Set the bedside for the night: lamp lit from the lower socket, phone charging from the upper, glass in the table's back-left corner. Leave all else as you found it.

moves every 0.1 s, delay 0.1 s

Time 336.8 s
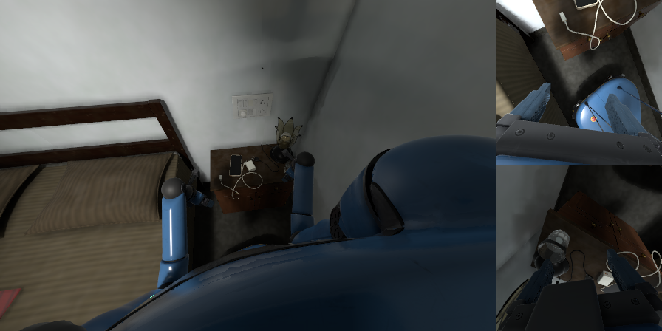C556 R559694366498595530433521429094e548652271 L449682325517596522587495452094e445651237

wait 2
R498500499 B502500498
R497500499500499500500 B503501495
R495500499500498500500 B505501492
R494500498500498500500 B506501491
R493500497500498500500 B508501489
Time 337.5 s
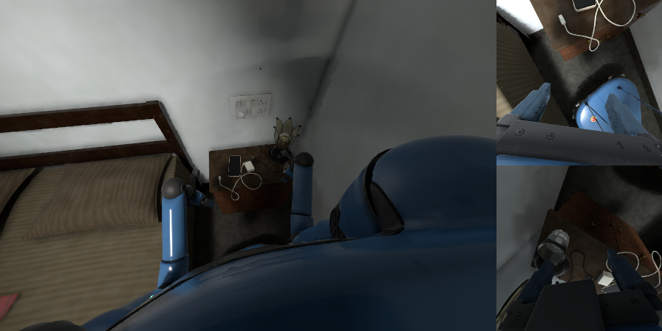C556 R557694366498595530434521428094e548652270 L449682326517596522588495452094e445651237

R492500497500497500500 B509502487
R491499497500497500500 B511502484
R490500496500497500500 B511502483
R489500495500496500500 B512503482
R489500495500496500500 B514503480
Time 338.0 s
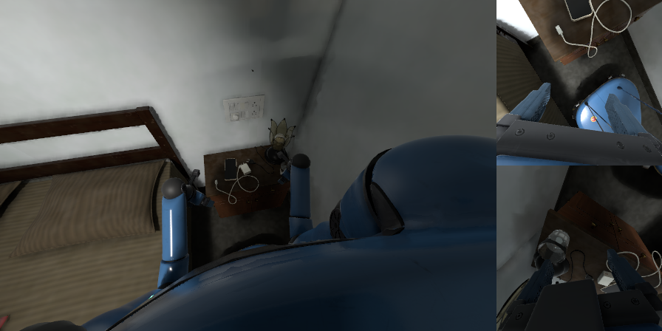C556 R552694364496595530439521424094e547652267 L449682325517596522588495452094e445651237

R488500494500496500500 B515502479
R487500495500495500500 B515502478
R487500494500495501500 B515503477
R487500493500495501500 B515503477
R488500492500496500500 B515503477
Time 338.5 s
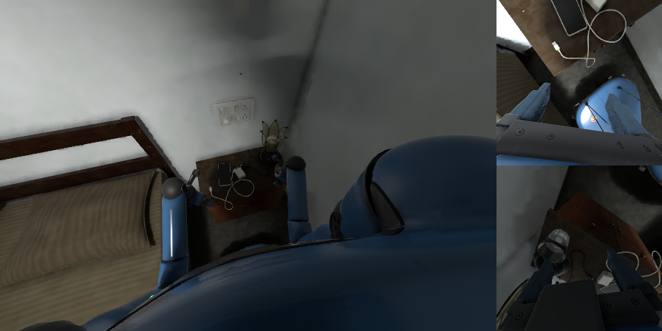C556 R545695360493595530446521419094e547652264 L449682325517596522588495452094e445651237

R488499493500496500500 B516503477
R488500493500495500500 B516503477
R488500493500495500500 B515503477
R488500493500496500500 B515503478
R489499492500496500500 B514502479
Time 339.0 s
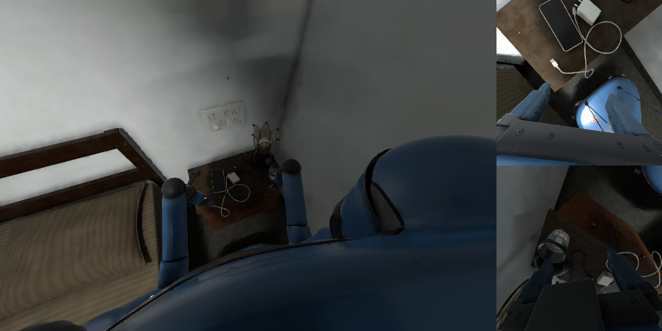C556 R538694356491595529453522415094e547652260 L449682325517596522588495452094e445651237

R490500492500496500500 B513502481
R492500493499496500500 B512502482
R492500494500497500500 B511502484
R492500495500497500500 B510502485
R494499495 B509502487
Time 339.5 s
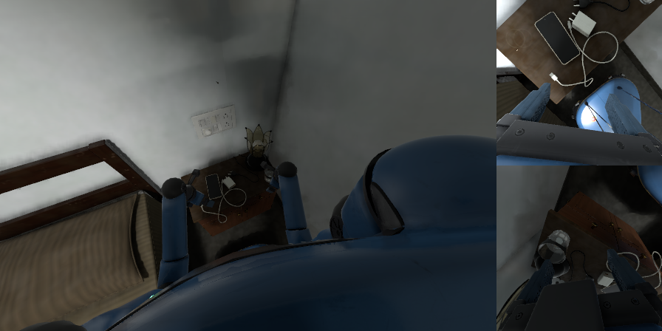C556 R533695353489595528459521411094e548652258 L449682325517596522588495452094e445651237

R495499496500498501500 B507502489
R496500496 B506501492
R498500497500499500500 B504501494
R499500498 B503501496
R499500499
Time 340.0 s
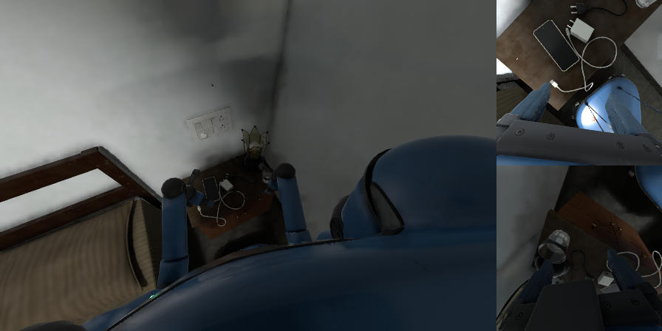C556 R531695351488595528461521410094e548651257 L449682325517596522588495452094e445651237

hold
R500499500
hold
hold
hold
R494500500501490498500
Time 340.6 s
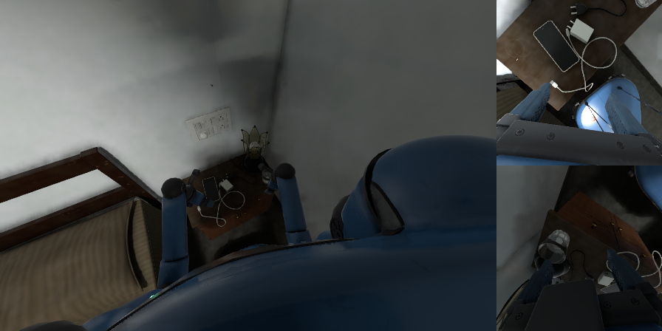C556 R531694351488595528461521410094e548651257 L449682325517596522588495452094e445651237

R487499500503479496500
R480499500505468494500
R475499500506459492500
R469499500507455492500
R464499501508454493500
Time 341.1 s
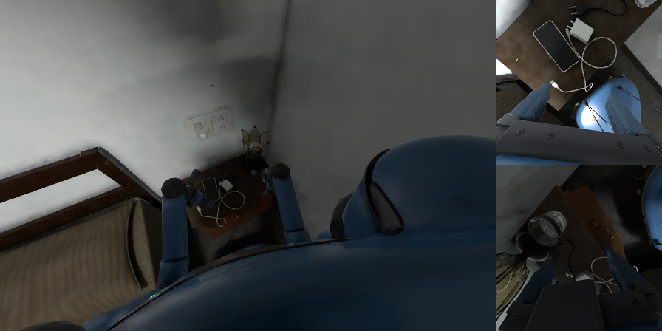C556 R521694351483595527516530406094e548652259 L449682325517596522588495452094e445651237

R462499503509454494500
R462499505510454495492
R463499510512455495500
R465498515513455495483
R468498520514455495500
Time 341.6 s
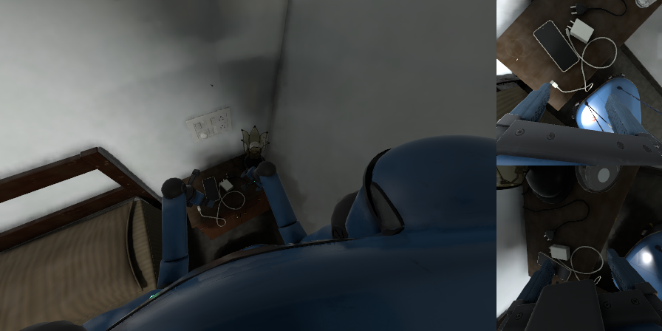C556 R500694355471592526584537460092e546652268 L449682326517596522588495452094e445651237

R471498524515456496482
R474498527516456495500
R477498529517456495491
R479498529518457495500
R481498528519458495494
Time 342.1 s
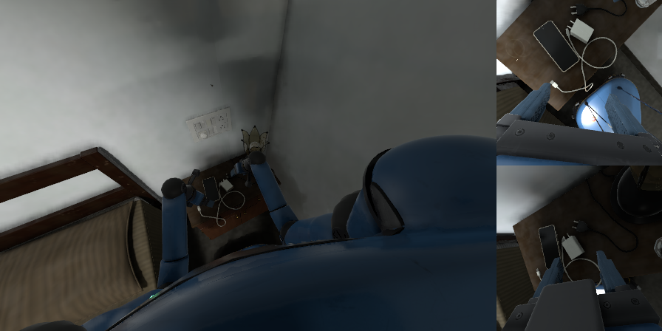C556 R486693370459588523584527547057e539649284 L449682325517596522588495452094e445651237

R484498523519462495500
R488498518517468496497
R491499513512478498500
R494499510507487499500
R497499504503494499500
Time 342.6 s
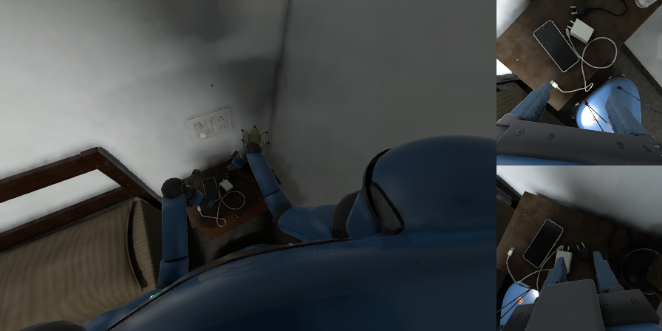C556 R478693380452585522544502590048e536646294 L449682325517596522588495452094e445651237

hold
R500500500
hold
L500500500
R501504500e501505499 L500504500e500504500
R500511499e501512499 L500511500e500512500
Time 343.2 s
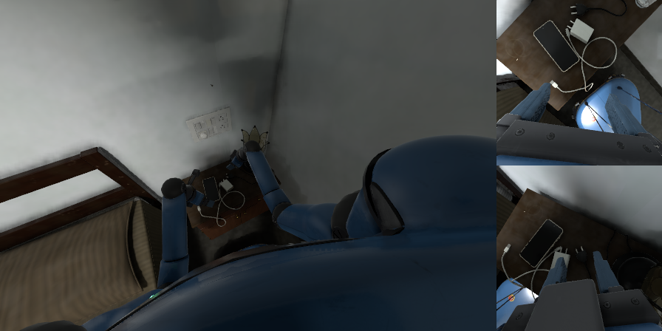C556 R478693381452585522541500591048e535647294 L449682326517596522588495452094e445652237

R500519499e500519499 L500519500e500518500
R500524500e500521499 L500524500e500521499
R500525501e500521500 L500525500e500521498
R500523500e500520500 L500523500e500520499
R500520500e500520499 L500519499e500520500
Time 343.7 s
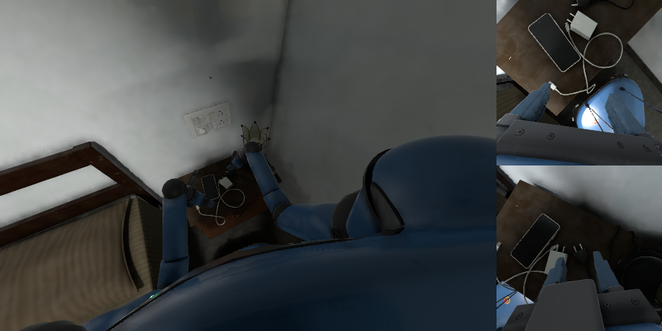C556 R478694381452585522541500591048e535647294 L449684326517596522588495452094e445652236

R500519499e500520499 L500518499e500520500
R500519500e500520500 L500519500e500520500
R500519500e500520500 L500519500e500520500
R500516500e500520500 L500517500e500520501
R500510500e500518500 L500511500e500517502
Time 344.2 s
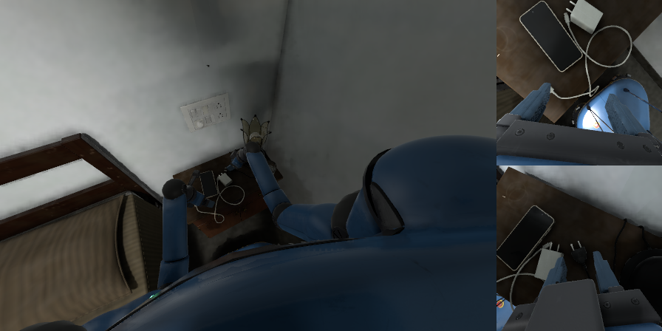C556 R478694381452585522541500591048e535647294 L449683325517596522588495452094e445652236

hold
hold
hold
hold
hold
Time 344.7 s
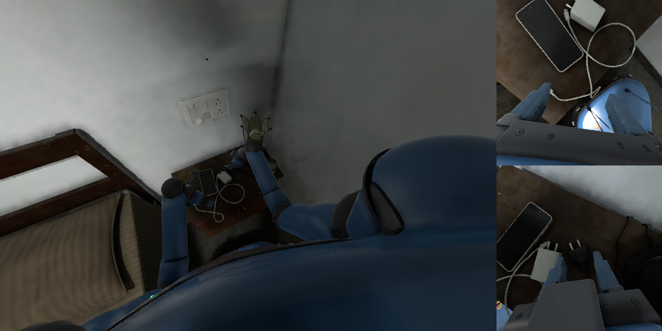C556 R478692381452585522541500591048e535646294 L449682326517596522588495452094e445651237

R498503500500496499500
R496505500500491498500
R494508501499488497500
R494510502499487496500
R495514501499490497500
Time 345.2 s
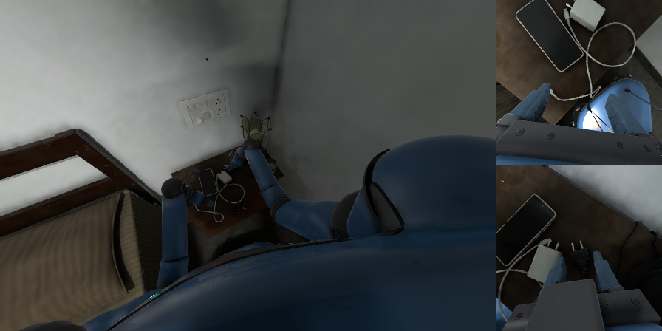C556 R476696382453587513526500597048e533644300 L449682325517596522588495452094e445651237

R497516500500494498500
R499516500
R500515500
R500508500500500500500
R500502500
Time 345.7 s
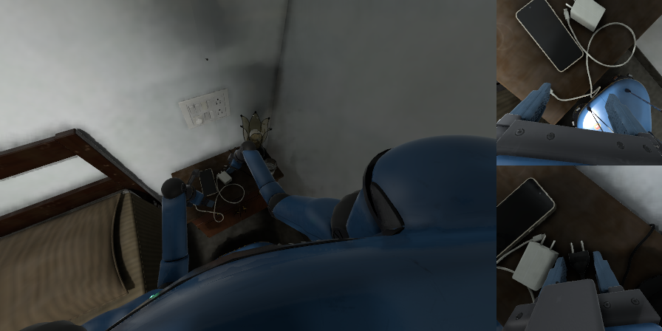C556 R475703382454588510520500598048e532642302 L449682326517596522588495452094e445651237

hold
R500501500500500500472
hold
hold
hold
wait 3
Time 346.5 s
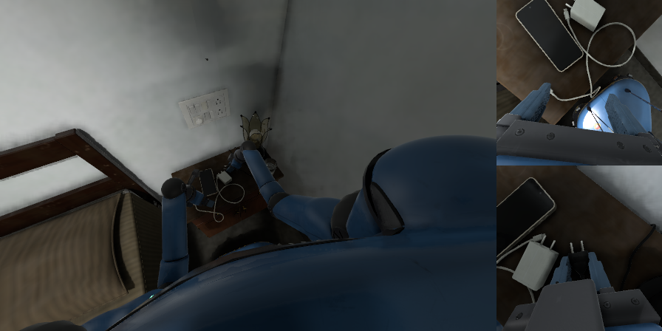C556 R475703382454588510520500598032e532642303 L449682326517596522588495452094e445651237

hold
R500490501500506500500
R500478502500512500500
R500466502500516500500
R499457503500520500500
R497450506501521500500
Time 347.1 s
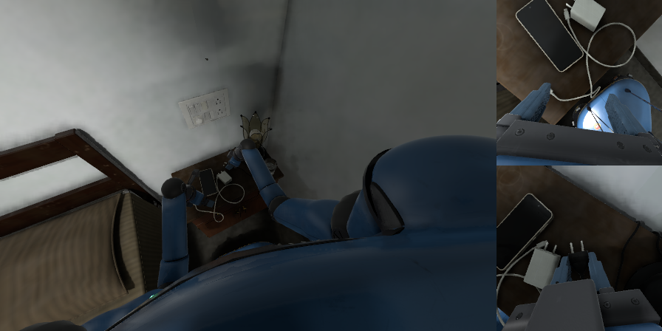C556 R475692383456588519539500592032e532644298 L449682325517596522588495452094e445651237

R494447508500520500500
R492445509500520501500
R492444510500519501500
R494444511500519500500
R495447512500518500500
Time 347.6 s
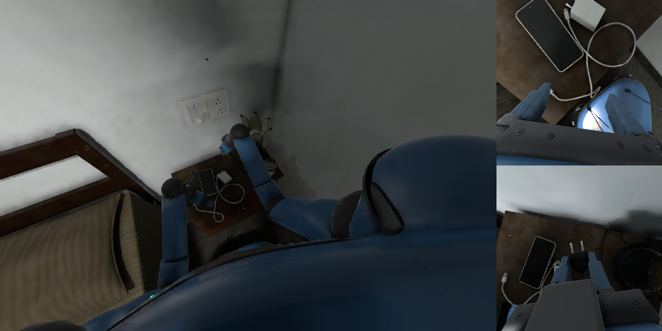C556 R472662387466587534571500571032e526641303 L449682325517596522588495452094e445651237

R497452517500516500500
R501458522500513500500
R505466527500510500500
R508474529500507500500
R508481524501505500500
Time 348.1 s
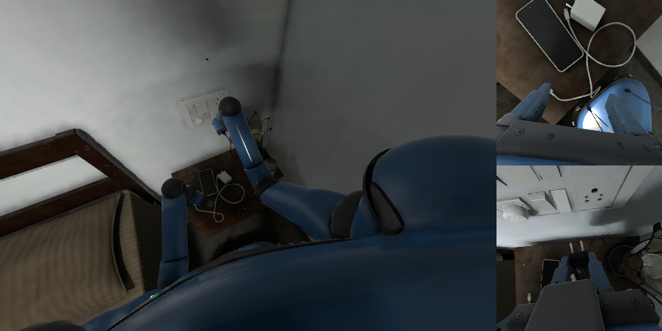C556 R472639399476588542587500550032e519630317 L449682325517596522588495452094e445651237

R506487518501503500500
R503493509
R501497503500501500500
hold
R500500499
